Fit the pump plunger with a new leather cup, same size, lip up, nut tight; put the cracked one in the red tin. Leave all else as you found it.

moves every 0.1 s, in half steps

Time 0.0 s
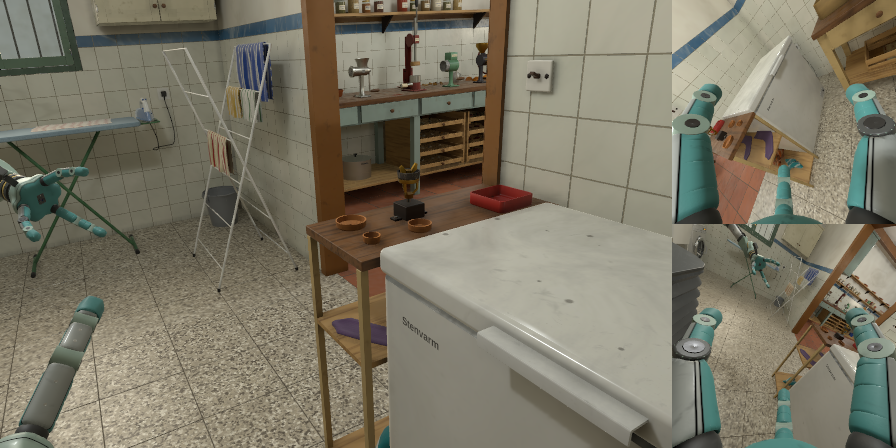C521 R444565321474507596597501526142t500418647i571541647m429541647e424512227 L374570464587522457453519414142t500582647i571459647m429459647e266528457

R498498499 L498498499
B500501500
B501503498
B502507496
B503511494
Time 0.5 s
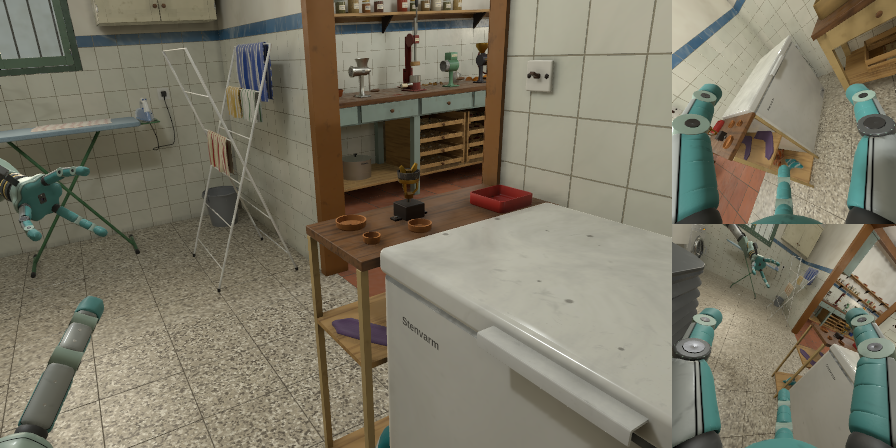C521 R444565321474507596597502526142t500418647i571541647m429541647e424512228 L374570464587522456452519414142t500582647i571459647m429459647e267528458

B503516493
B504519491
B505523488
B506526486
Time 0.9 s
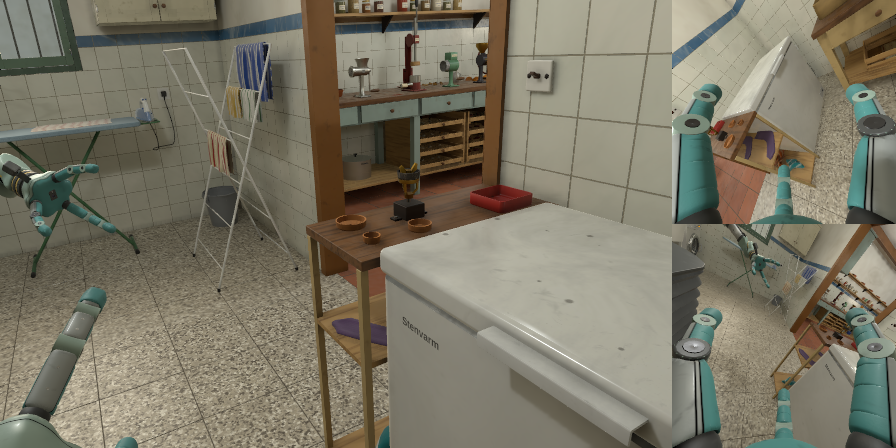C521 R443565326477507597597501523142t500418647i571541647m429541647e420512233 L376570471586522454450519416142t500582647i571459647m429459647e269528467

B507530485
B508533483
B509537481
B510541479
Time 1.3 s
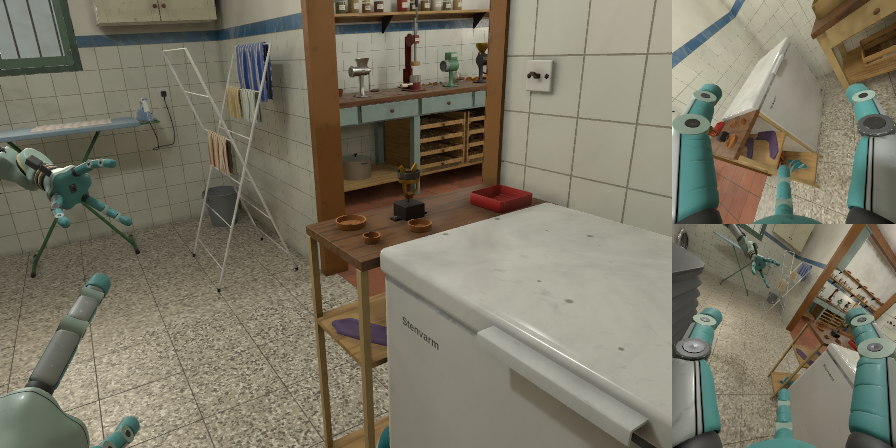C521 R440565333481507598598502519142t500418647i571541647m429541647e413512241 L381570481584522450446519418142t500582647i571459647m429459647e273528483

L497498500 B511544478
B511547477
B512550475
B513553473
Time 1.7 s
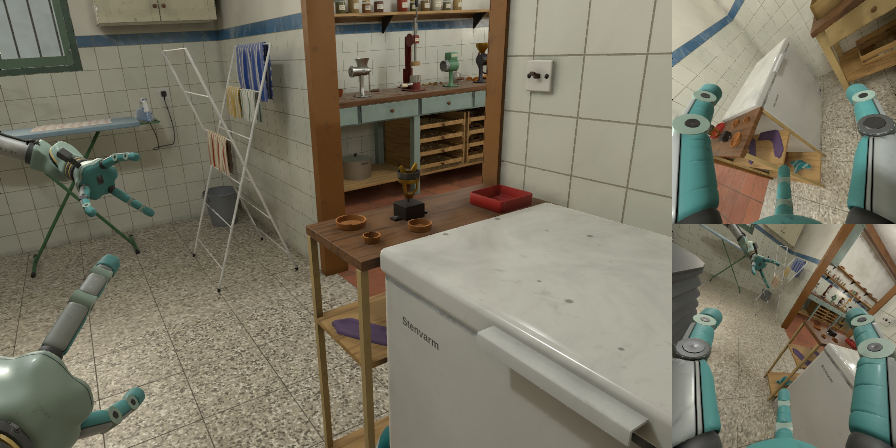C521 R437565345488507599599502512142t500418647i571541647m429541647e404512255 L387570496580522445441519422142t500582647i571459647m429459647e280528504

B514555471
B514558471
B515561469
B516564468
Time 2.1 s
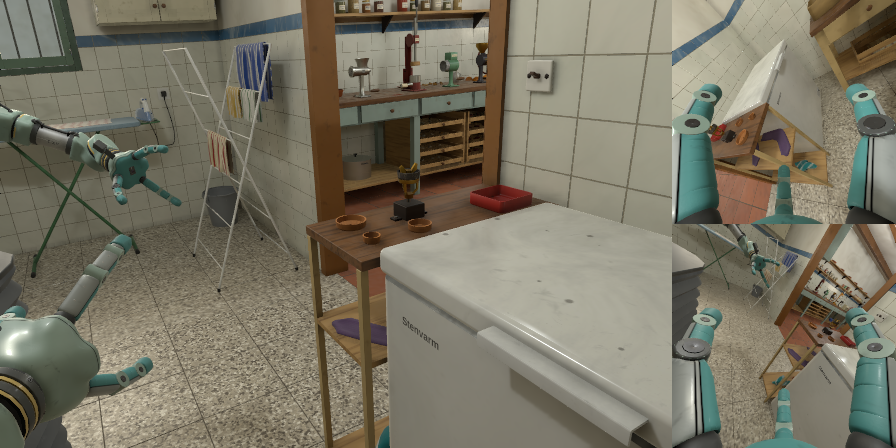C521 R435565359496507600600502504142t500418647i571541647m429541647e394512272 L397570514576522438435519427142t500582647i571459647m429459647e291528531

B517566466
B517568466
B518569465
B518571464
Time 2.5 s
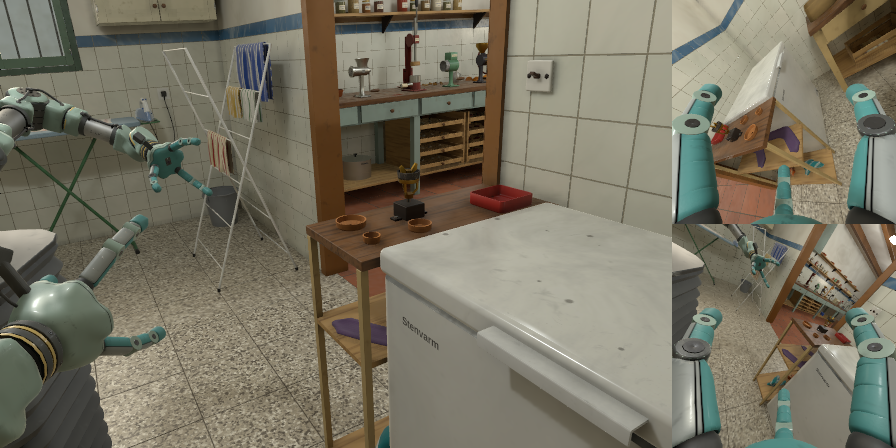C521 R433565376505507600600502495142t500418647i571541647m429541647e385512293 L411570534569522431428519433142t500582647i571459647m429459647e307528561

B519573463
B519575462
B520576461
B520577460
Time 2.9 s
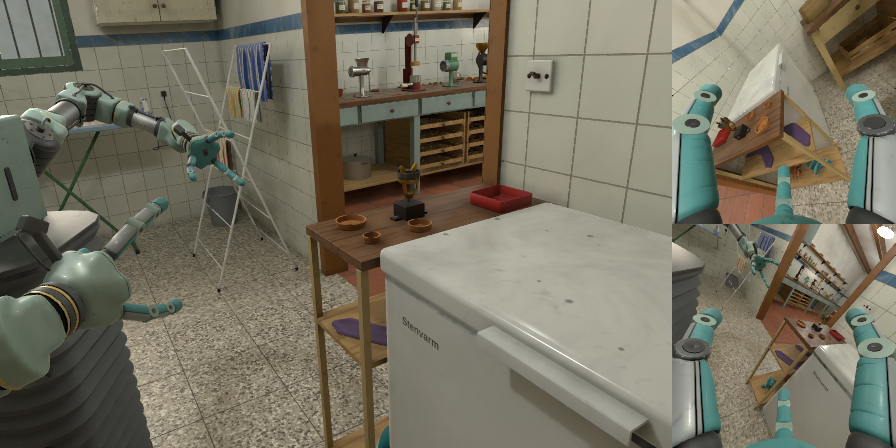C521 R434565395516507598599501484142t500418647i571541647m429541647e377512318 L428570554562522424421519441142t500582647i571459647m429459647e327528592

B520578460
B520578460
B521579460
B521579460
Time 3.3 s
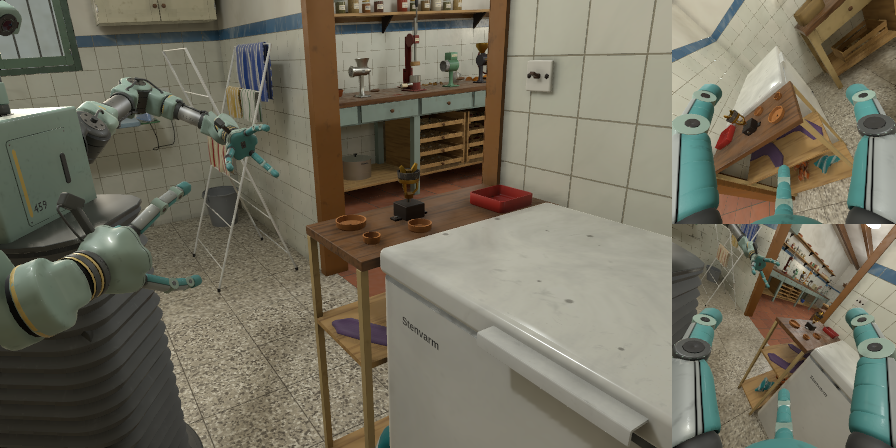C521 R436565415527507596596501473142t500418647i571541647m429541647e371512344 L448570573553522418415519450142t500582647i571459647m429459647e353528622

B521580460
B521580459
B521580459
B520579459
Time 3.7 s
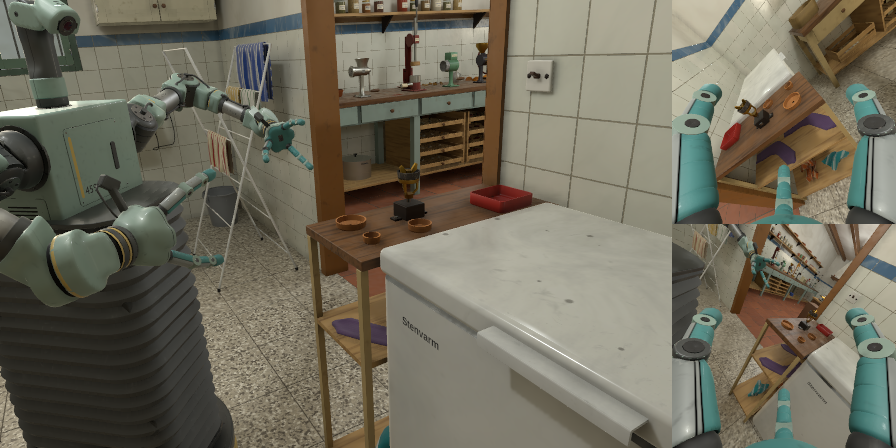C521 R441565434538507592593502462142t500418647i571541647m429541647e368512372 L471570591543522412410519460142t500582647i571459647m429459647e382528650

B520578460
B520578460
B520577461
B520576461
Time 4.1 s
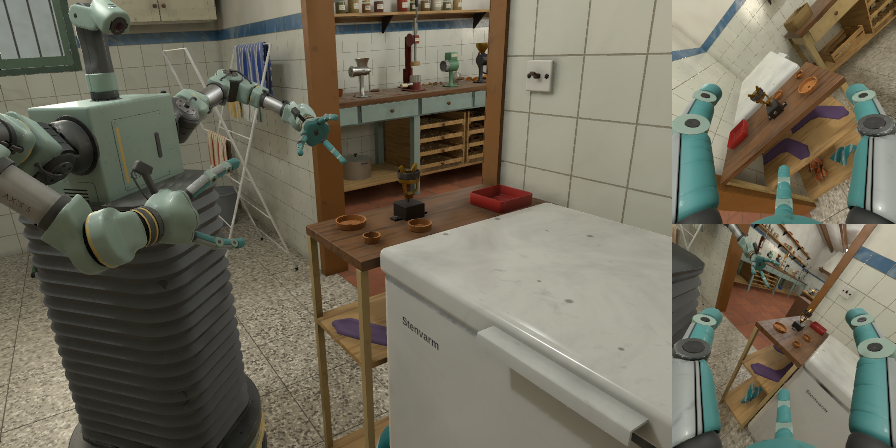C521 R448565453548507588588502452142t500418647i571541647m429541647e368512399 L495570605533522408406519471142t500582647i571459647m429459647e413528674

B520575462
R497498498 B519574463
B518572464
B518570464
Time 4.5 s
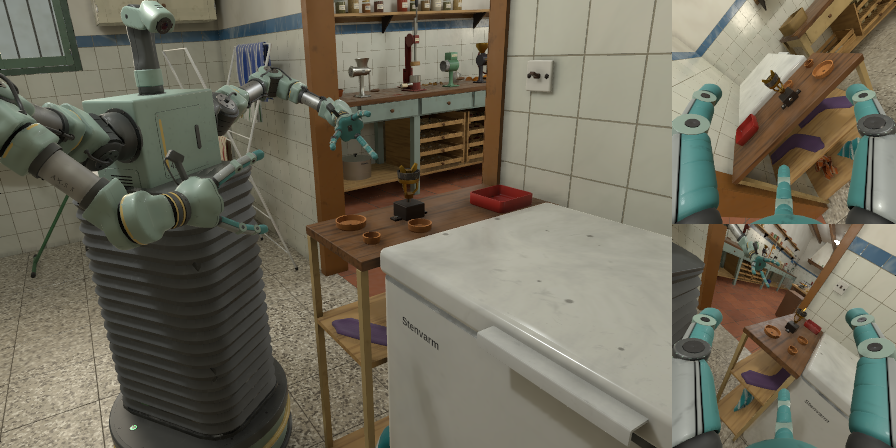C521 R456565470556507582582502443142t500418647i571541647m429541647e371512424 L519570616523522405404519481142t500582647i571459647m429459647e444528693

B517568465
B517566466
B516563468
B515561469
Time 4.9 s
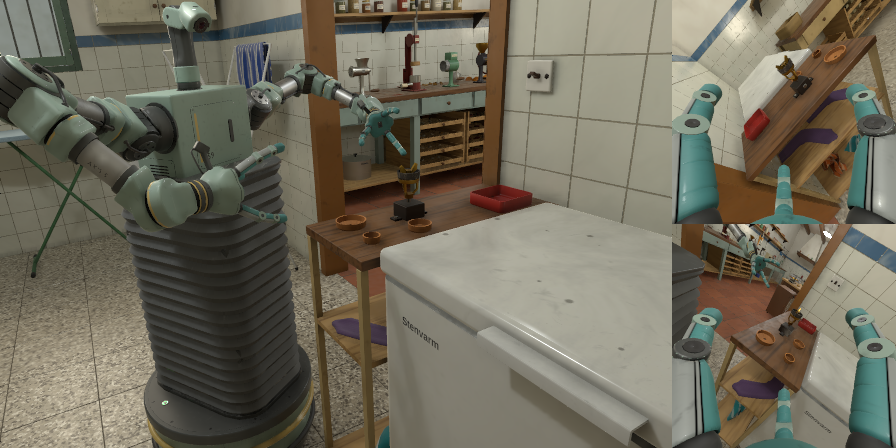C521 R465564484564507576577501436142t500418647i571541647m429541647e376512446 L541570624514522403402519490142t500582647i571459647m429459647e475528707

B514559470
B514556471
B514553473
B513550475
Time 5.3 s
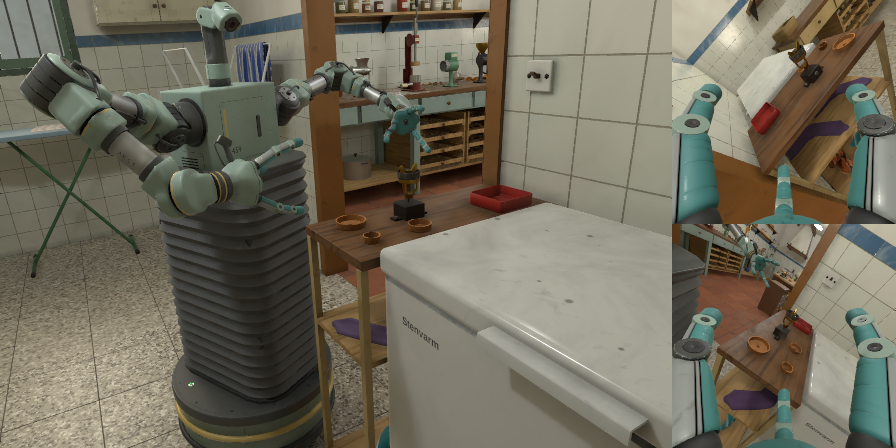C521 R474564495570507571571501430142t500418647i571541647m429541647e382512465 L561570629506522403402519498142t500582647i571459647m429459647e501528717

B512548476
B510545477
B509541479
B509537481
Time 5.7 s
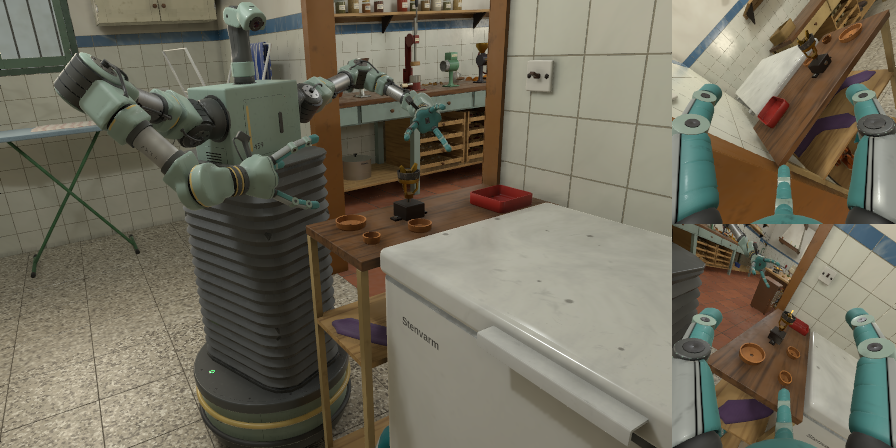C521 R481565504574507566566502425142t500418647i571541647m429541647e387512480 L577570631500522402402519504142t500582647i571459647m429459647e523528724

B509534483
B507531484
B506527486
B505523488
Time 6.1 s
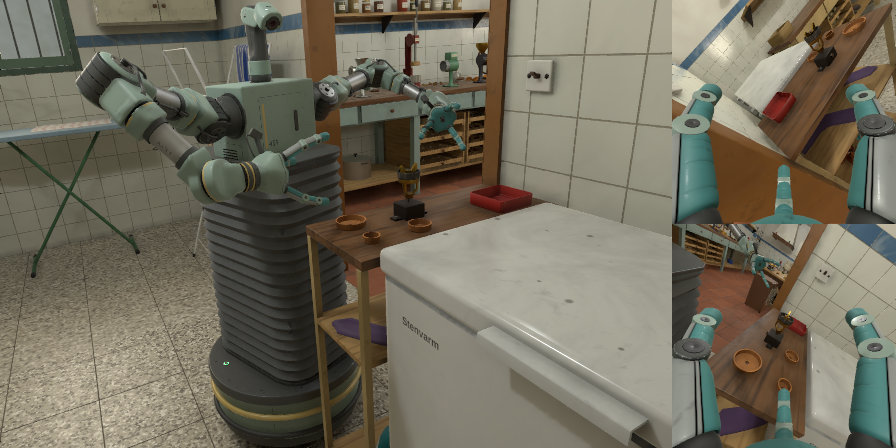C521 R487565509577507563563502422142t500418647i571541647m429541647e392512490 L588570632496522402402519509142t500582647i571459647m429459647e538528727

B505520491
B504516492
B503512494
B502508496
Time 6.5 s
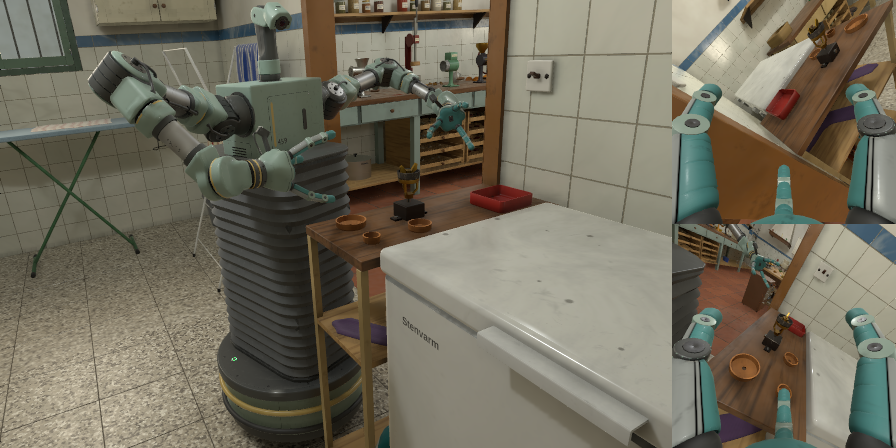C521 R490565513579507561561502421142t500418647i571541647m429541647e395512495 L594570633493522403402519511142t500582647i571459647m429459647e547528729

B501504498
hold
hold
hold
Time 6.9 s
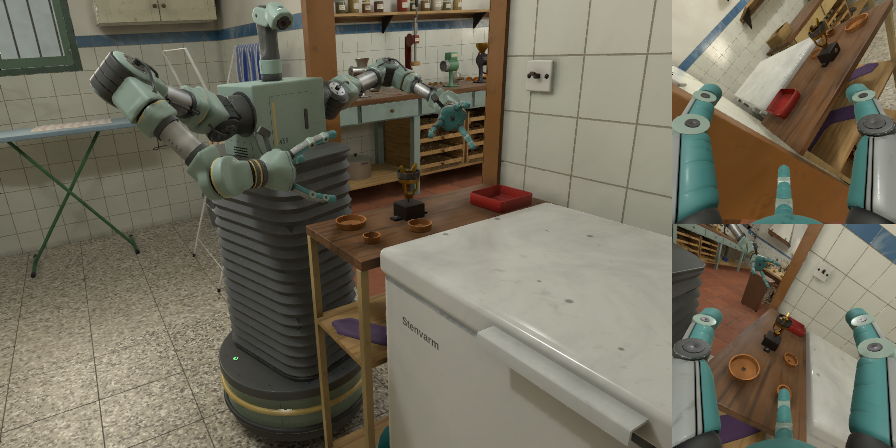C521 R490565513579507561561502421142t500418647i571541647m429541647e395512496 L595570633493522403402519511142t500582647i571459647m429459647e548528729

hold
hold
R493506502497502500500t500505500i496498500m504498500
R486514502494504501500t500512500i490494500m510494500
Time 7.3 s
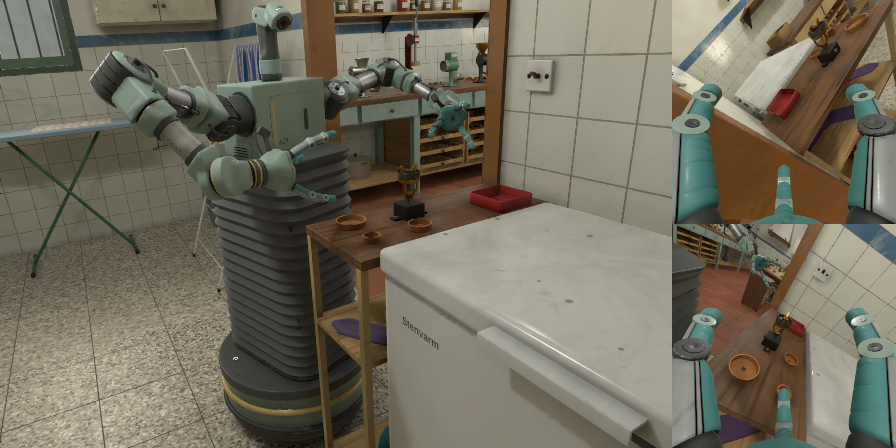C521 R490565513579507561561502421142t500418647i571541647m429541647e395512496 L595570633493522403402519511142t500582647i571459647m429459647e548528729

R480520502492506501500i490494500m510494500
R479524501489508501500t500510499i491495499m509495499
R470538502482512504500t500506500i491495500m509495500
R462554503476516504500t500506500i490495500m510495500
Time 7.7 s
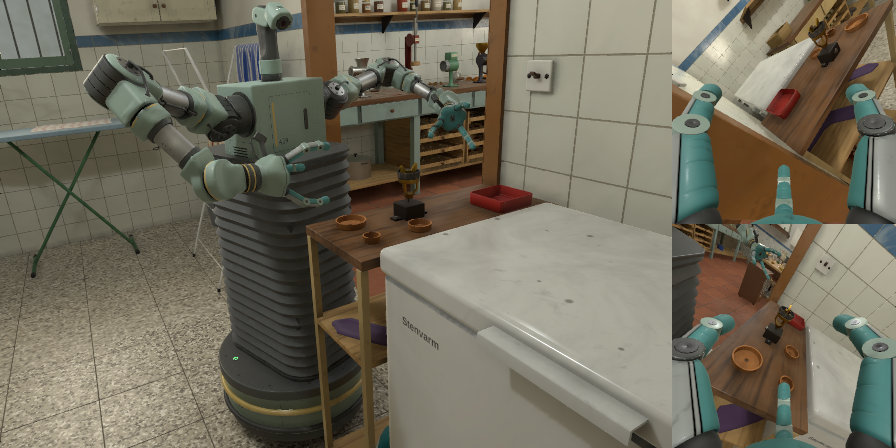C521 R487569513582512556557497418117t500433646i558533647m442533647e391513497 L595570633493522403402519511142t500582647i571459647m429459647e548528729

R446574504469522506500t500505500i490494500m510494500
R436588503467526510500t500506500i490494500m510494500
R430596501464528510500t500507500i496498500m504498500
R430600498464530513500t500508500i496498500m504498500
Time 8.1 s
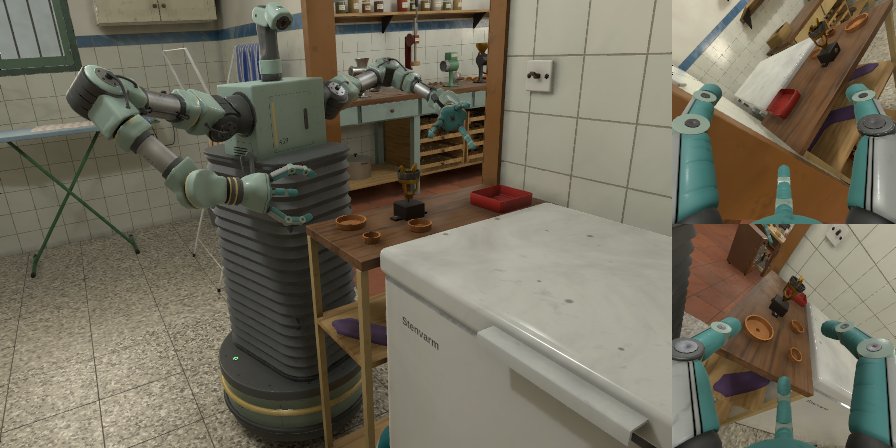C521 R478584513588525541545484412096t500440647i547527647m453527647e378519500 L595570633493522403402519511142t500582647i571459647m429459647e548528729

R432600492466532514500t500508500i497498500m503498500
R434598486472536516500t500499500i496497500m504497500
R441590481480538520500t500507500i485491498m515491498
R447582476487538523500t500502500i499500500m501500500
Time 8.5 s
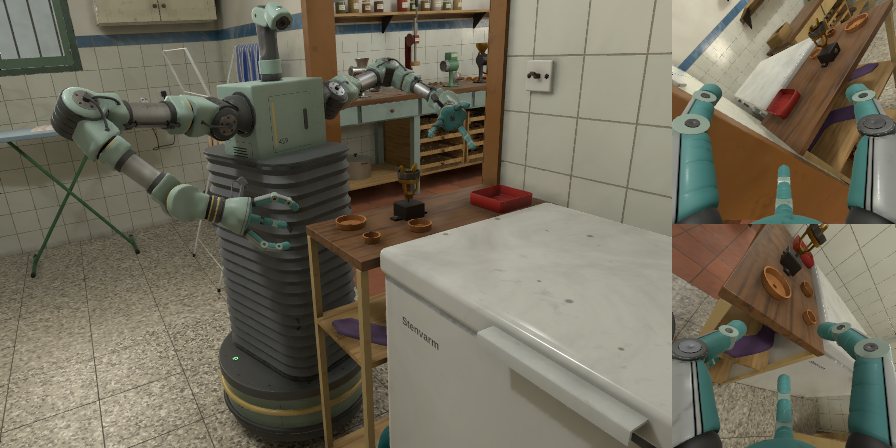C521 R467601510591537517529471409085t500445647i542524647m458524647e364530507 L595570633493522403402519511142t500582647i571459647m429459647e548528729

R464560474496534525500t500504500i502502500m498502500
R481538472504530524500
R493518477508524522500i504502500m496502500
R499506482510518516500e480526515 Le503500500
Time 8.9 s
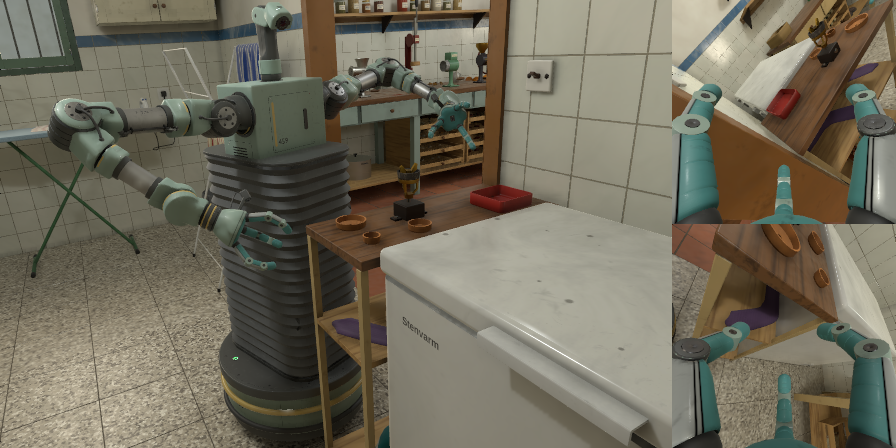C521 R463610505587550501516474405085t500448647i543525647m457525647e358535510 L595570633493522403402519511142t500582647i571459647m429459647e548528729

R503498487510512513500
R507492491508508509500e484532510 Le503500500
R507490491507508508500e491522505
R507490491507508508500e495522503
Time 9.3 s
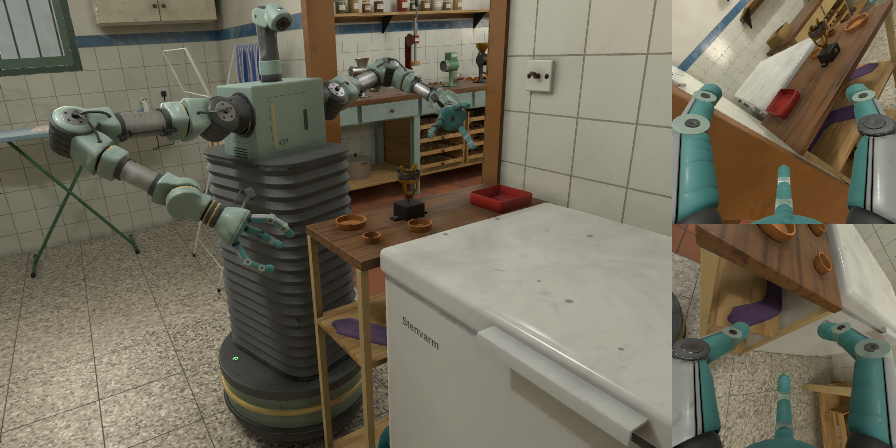C521 R463610503583555499512480403086t500449647i544525647m456525647e356539512 L595570633493522403402519511142t500582647i571459647m429459647e548528729

R509492489507508508500
R507492491507506508500
R513486490508508509500
R528474484516512515500
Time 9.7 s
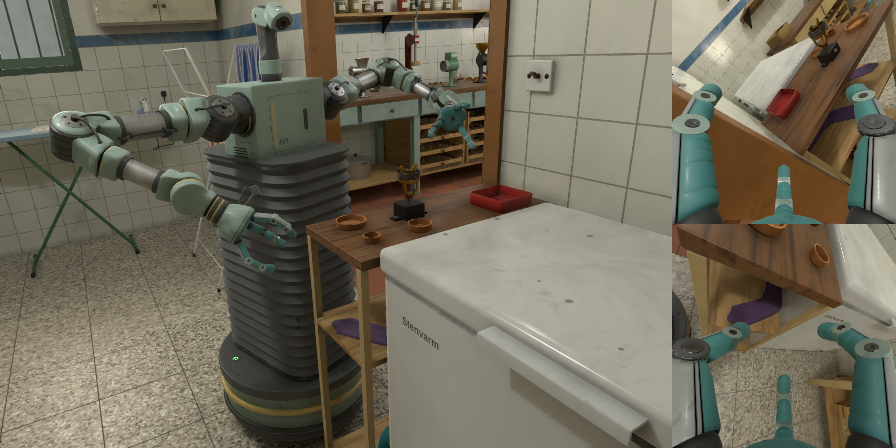C521 R465609501581559498509484402086t500449647i544525647m456525647e356541512 L595570633493522403402519511142t500582647i571459647m429459647e548528729

R544458479524516524500
R562444480529516531500
R574432484531516535500
R585424493530514536500
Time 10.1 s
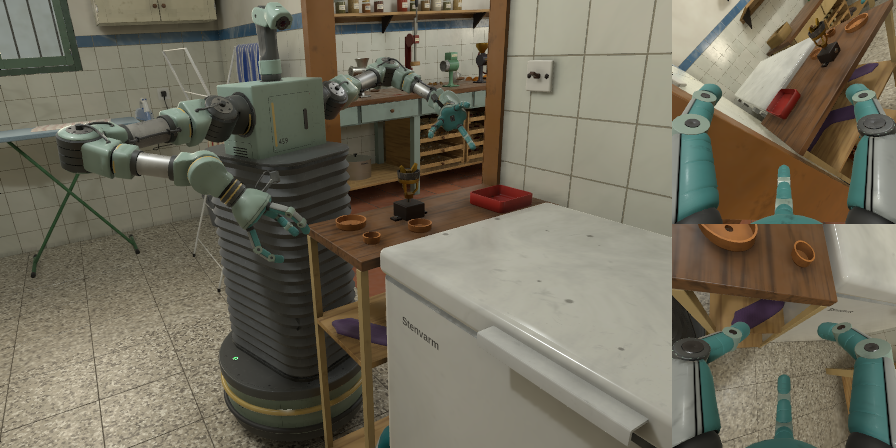C521 R474601498570571501501501400086t500449647i544525647m456525647e364548505 L595570633493522403402519511142t500582647i571459647m429459647e548528729

R592418499527512539500e648552418
R602416509523506539500e677522418
R609414520519502540500e696488425
R615416532512496540500
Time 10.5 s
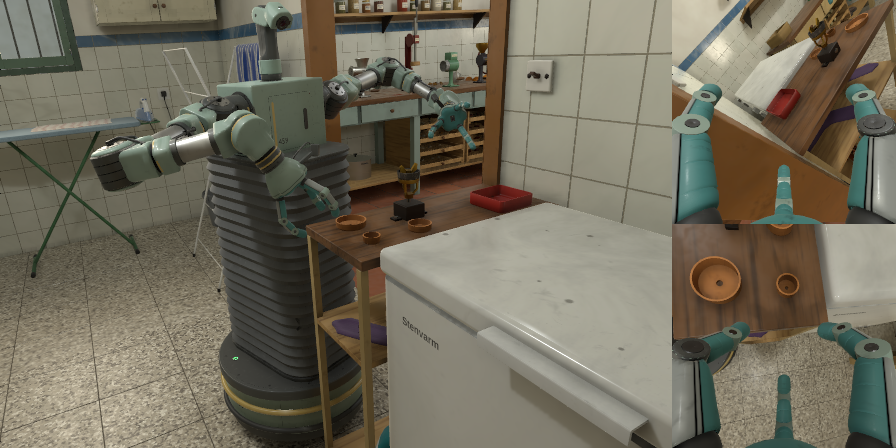C521 R491588499553584510494516401086t500449647i544525647m456525647e391554492 L595570632493522403402519511142t500582647i571459647m429459647e548528729

R615418542506492538500
R614424552500488536500
R613432561497484533500
R611440572492478529500
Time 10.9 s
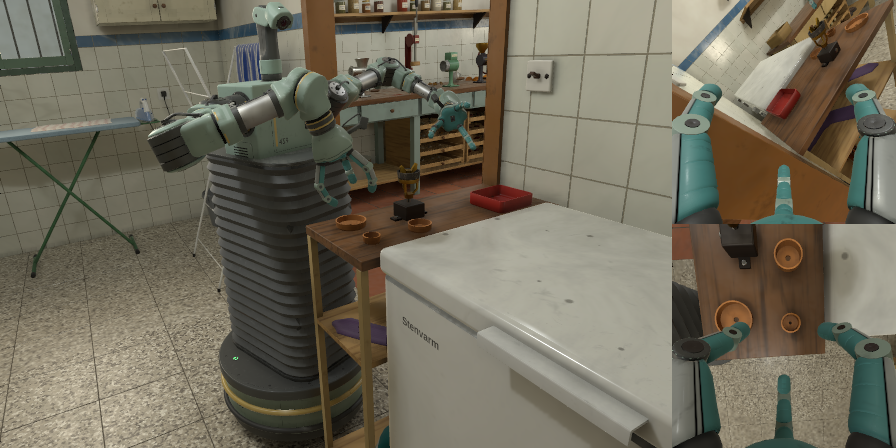C521 R510576506533593515496517402086t500449647i544525647m456525647e424542487 L595570633493522403402519511142t500582647i571459647m429459647e548528729

R609448581489472527500e680426540
R606456588486468524500e675436556
R601464592483464522500e668440571
R594474594482462519500
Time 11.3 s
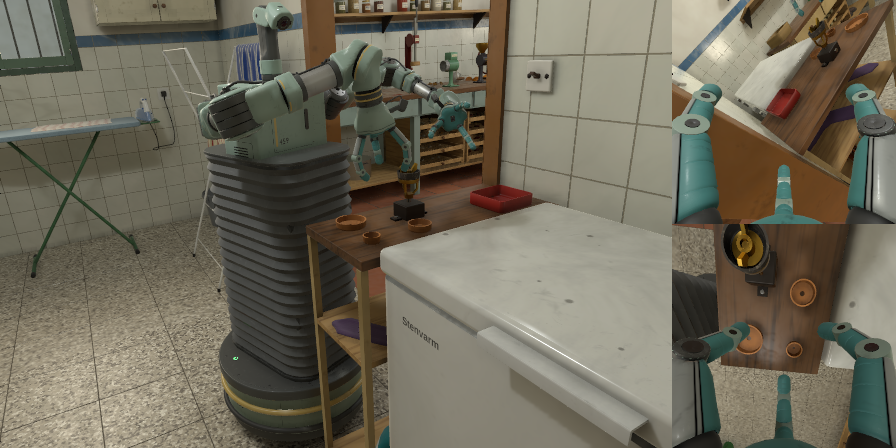C521 R526569518517598513509512401086t500449647i544525647m456525647e454530495 L595570633493522403402519511142t500582647i571459647m429459647e548528729

R582480593482462516500
R570488583483466515500
R554490568486470512500
R534494547489478507500
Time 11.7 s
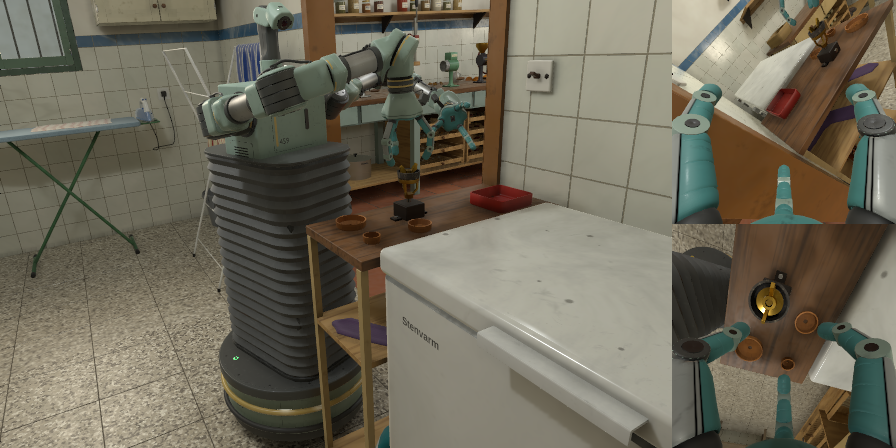C521 R542566535503600504531503405086t500449647i544525647m456525647e474522508 L595570633493522403402519511142t500582647i571459647m429459647e548528729

R518496529493486502500
R509498517496492502500
R507498513496494502500
R509498515498494503500e524506521
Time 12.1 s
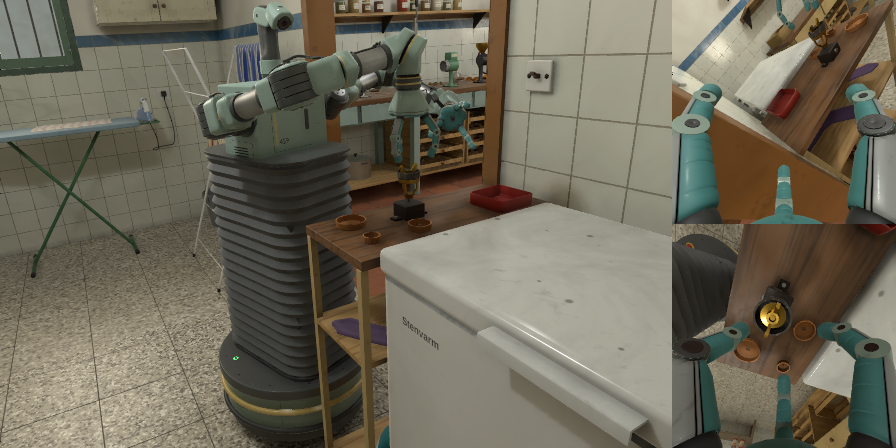C521 R544566538501600501537501407086t500449647i544525647m456525647e479521513 L595570633493522403402519511142t500582647i571459647m429459647e548528729

R508498516497494500500
R504498511499496502500
hold
hold
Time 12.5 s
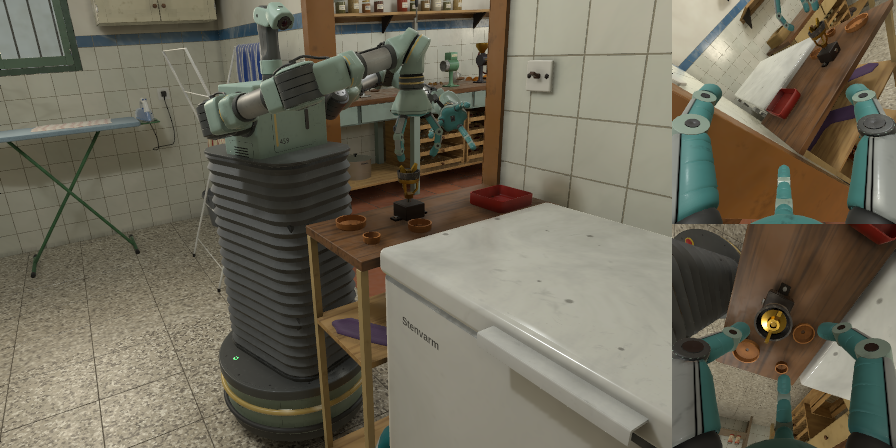C521 R546566541500600500540500408086t500449647i544525647m456525647e482521515 L595570633493522403402519511142t500582647i571459647m429459647e548528729

hold
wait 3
R494496501
R494494501
hold
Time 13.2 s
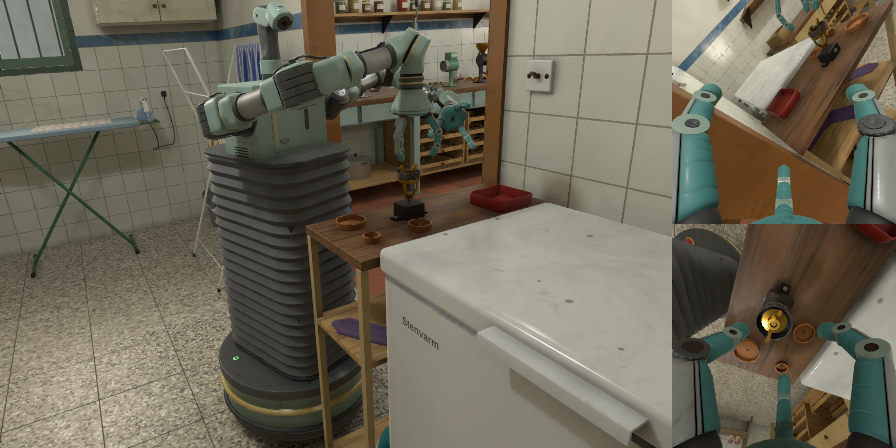C521 R546566541500600500540500408086t500449647i544525647m456525647e482521515 L595570633493522403402519511142t500582647i571459647m429459647e548528729

hold
hold
R514504483 L492496497501502496500t500498500i498501500m502501500
R530508465501500498500 L491494493502506491500t500490500i491505500m509505500
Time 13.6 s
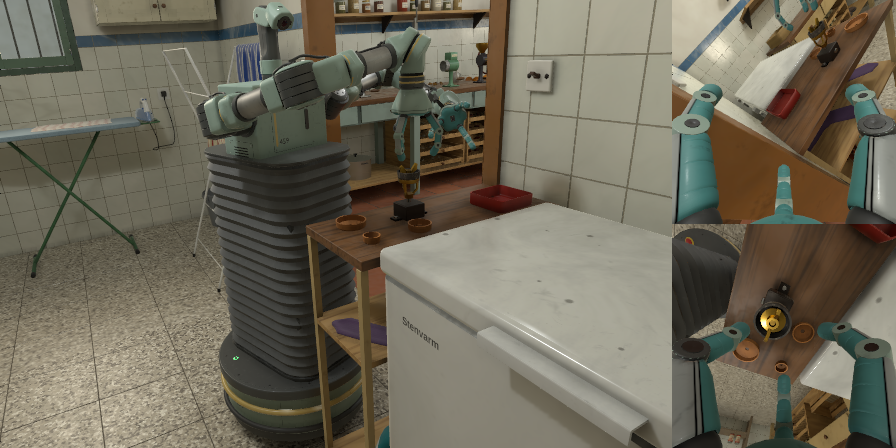C521 R547566539500600500540500408086t500449647i544525647m456525647e482521515 L595570633493522403403520512142t500581647i570460647m430460647e548528729

R544516451 L487494487503510487500t500488500i490506500m510506500
R545520449 L485496480505514484500t500489500i490506500m510506500
R534526460 L480496474506518477500t500492500i491505500m509505500
R519528476 L475494470508524468500t500494500i490506500m510506500
